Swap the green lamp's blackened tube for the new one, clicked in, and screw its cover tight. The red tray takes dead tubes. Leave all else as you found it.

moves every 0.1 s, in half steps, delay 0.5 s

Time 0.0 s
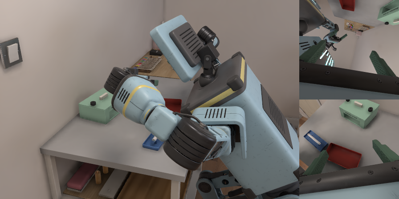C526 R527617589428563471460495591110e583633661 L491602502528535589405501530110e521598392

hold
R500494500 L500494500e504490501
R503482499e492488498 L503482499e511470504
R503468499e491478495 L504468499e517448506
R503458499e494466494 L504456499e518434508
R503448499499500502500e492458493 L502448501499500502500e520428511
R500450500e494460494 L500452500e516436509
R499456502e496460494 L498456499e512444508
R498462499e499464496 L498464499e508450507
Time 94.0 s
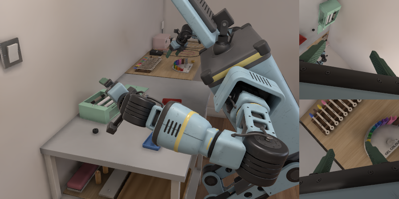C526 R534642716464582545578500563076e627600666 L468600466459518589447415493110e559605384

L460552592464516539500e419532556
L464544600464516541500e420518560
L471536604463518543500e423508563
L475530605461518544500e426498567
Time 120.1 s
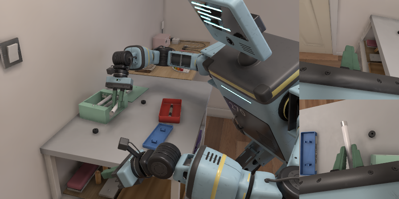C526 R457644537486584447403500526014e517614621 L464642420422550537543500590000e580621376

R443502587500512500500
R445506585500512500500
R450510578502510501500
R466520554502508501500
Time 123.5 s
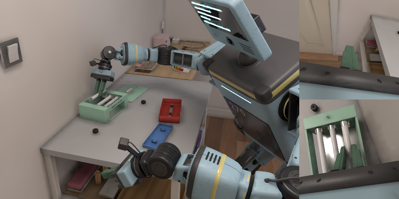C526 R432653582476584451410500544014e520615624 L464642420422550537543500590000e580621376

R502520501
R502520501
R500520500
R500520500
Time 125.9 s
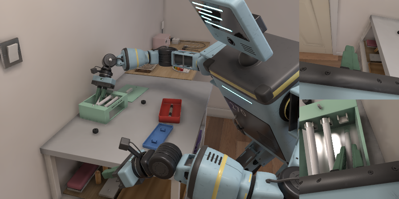C526 R432662582475583451410499544015e521616625 L464643420422550537543500590000e580621376

R504510501501500496500
R504516501
R506520502
R506526502
R506530502
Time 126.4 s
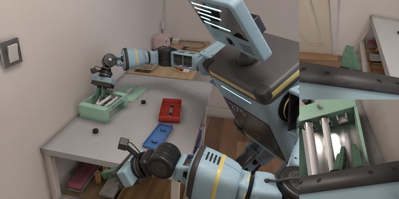C526 R432662582475583451410499544015e521616625 L464643420422550537543500590000e580621376

R504536501
R504540501
R506546502
R506550502502500494500
R506556502
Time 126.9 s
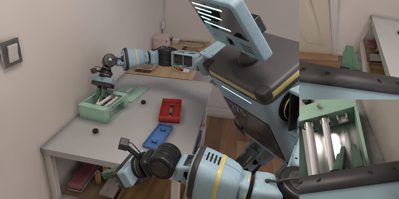C526 R432662582475583451410499544015e521616625 L465642420422550537543500591000e580621376

R506560502
R495506503501500498500
R495504503501500498500
hold
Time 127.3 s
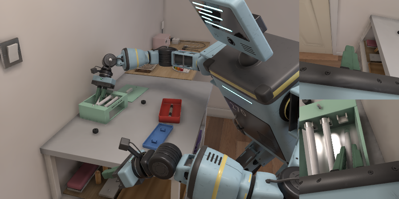C526 R432662582475583450410499544015e521617625 L465642420422550537543500590000e580621376

hold
hold
hold
R502510501
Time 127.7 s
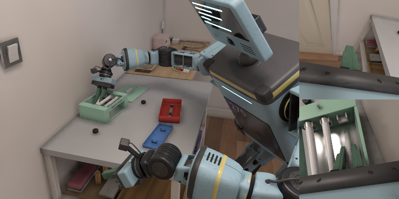C526 R431662582475583450410499544015e521617625 L464643420422550537543500590000e580621376

R502514501
R502516501
hold
hold
R503518499501500498500
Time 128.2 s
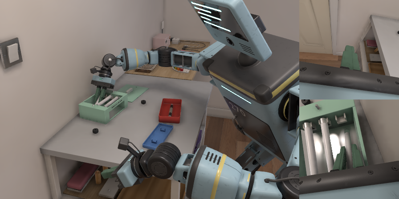C526 R431662582475583450410499544015e521617625 L464642420422550537543500590000e580621376

R504522499501498496500
R507526498504498495500
R507532498
R507536498
R507542498
R507546498
R507552498
R507554498
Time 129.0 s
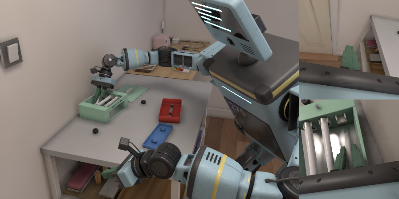C526 R431662582474583450410499544015e521617625 L465642420422550537543500590000e580621376

R507552498
R507550498
hold
hold
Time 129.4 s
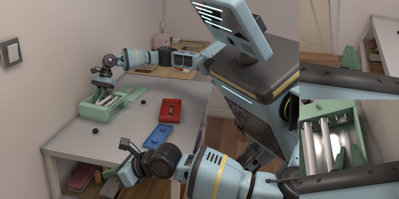C526 R431662582474583450410498544015e520617625 L465642420422550537543500590000e580621376

R507534498
R506520500
R504502499
R504482499
R503454499 L500500500
R500434500
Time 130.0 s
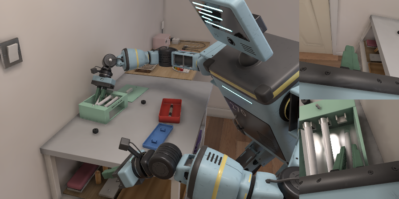C526 R431662582474583450410498544015e521617625 L465642420422550537543500590000e580621376

R500432500
R499436497
R492452485
R486468470
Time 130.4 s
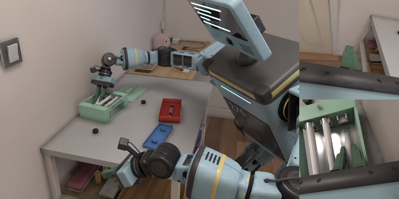C526 R432660582477584451410500543015e520617624 L464643420422550537543500590000e580621376

R484488463
R484500465
R490504478
hold
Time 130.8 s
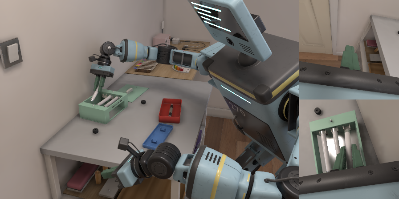C526 R432645581477584451410500543015e519614624 L464643420422550537543500590000e580621376

R500500500
hold
hold
R500504500
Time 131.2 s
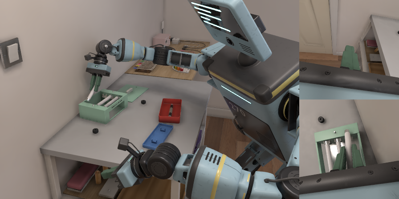C526 R429643574477584451410500543015e514614619 L464643420422550537543500591000e580621376

R500510500
R500512500
R501512503
R503510505
R504512508
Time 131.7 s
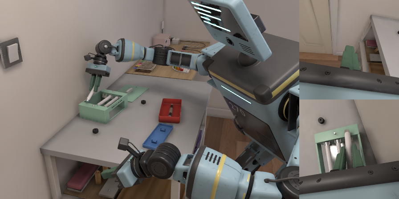C526 R428643574477584451410500543015e514614619 L464643420422550537543500590000e580621376

R504516508
R504518508
R504520508
R504522508
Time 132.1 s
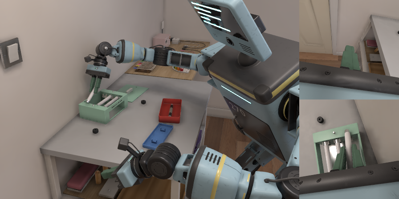C526 R428645574476584450410500543015e514614619 L464643420422550537543500590000e580621376

R504522508
R502522507
R502522507
R503522505505502497500
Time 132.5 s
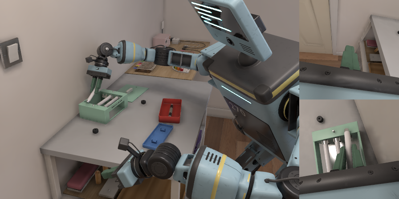C526 R429646575475583449410500543015e516615620 L464643420422550537543500590000e580621376

R503524505
R501524504
R501524504
R501524503
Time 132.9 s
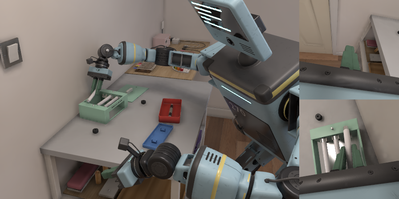C526 R429648576476583449410500543015e517615621 L464643420422550537543500590000e580621376

R501524503
hold
R500516500
hold
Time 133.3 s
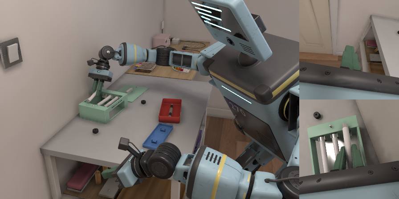C526 R430651577475582449410500544015e517616622 L465643420422550537543500590000e580621376

hold
hold
R500512500
R500514500
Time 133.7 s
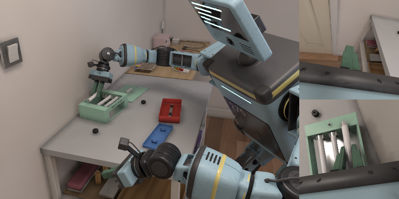C526 R430653577475583450410500544015e518616622 L464643420422550537543500590000e580621376

R500516500
R500518500
hold
hold
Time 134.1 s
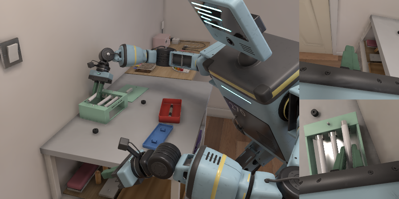C526 R430653577475583450410500544015e518616622 L464643420422550537543500590000e580621376

hold
hold
R501500503
R503494505
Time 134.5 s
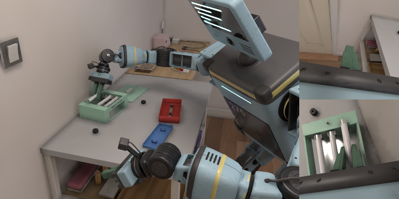C526 R430655577475583450410500544015e518617622 L464643420422550537543500590000e580621376

R507494511
R508496515
R505498510
hold
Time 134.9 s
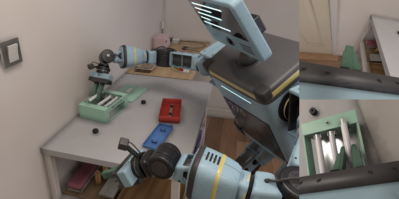C526 R430655577475583450410500544015e518617622 L464643420422550537543500590000e580621376

hold
hold
hold
R499504502
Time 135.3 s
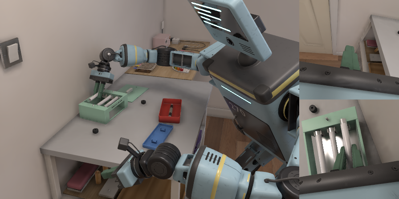C526 R431654580476584451410500544015e519616623 L464643420422550537543500590000e580621376

R500506500
R500510500
R502512501
R502512501
R500510500
R500510500e498498499
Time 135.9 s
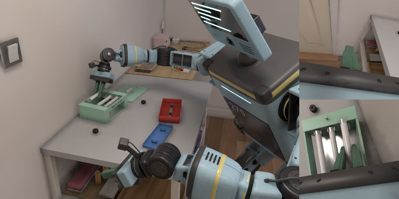C526 R431654580476584451410500544015e519616623 L464643420422550537543500590000e580621376

R500512500e498498499
R500510500e498500499
R500512500
R500512500
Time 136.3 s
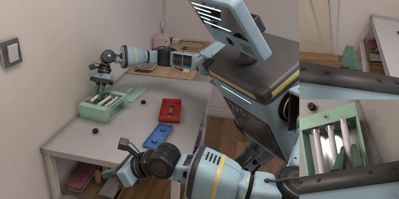C526 R431657580476584451410500544015e519617624 L464643420422550537543500590000e580621376

R500512500
R502512501
R502516501
R502520501
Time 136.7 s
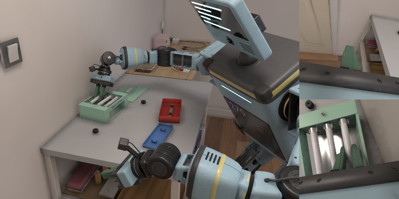C526 R431659580476584451410500544015e519616624 L464643420422550537543500590000e580621376

R502522501
R502526501
R502532501
R502536501
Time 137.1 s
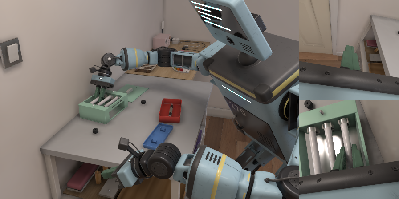C526 R431661580475583450410499544015e520617624 L464643420422550537543500590000e580621376

R502542501
R499504502501500498500
hold
R500504500
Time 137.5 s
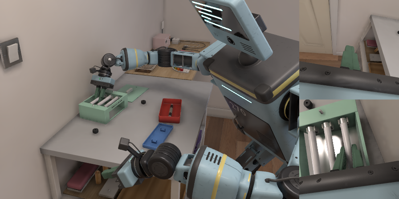C526 R431661580475583450410499544015e520617624 L465643420422550537543500590000e580621376

hold
hold
hold
R502500501503498497500
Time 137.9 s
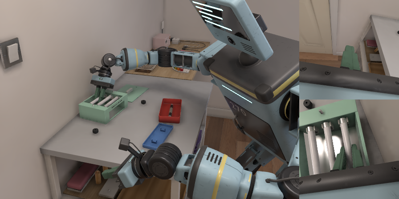C526 R431661580475583450410499544015e520617624 L465643420422550537543500591000e580621376

R502498501
hold
hold
R502500501501500498510
R502502501
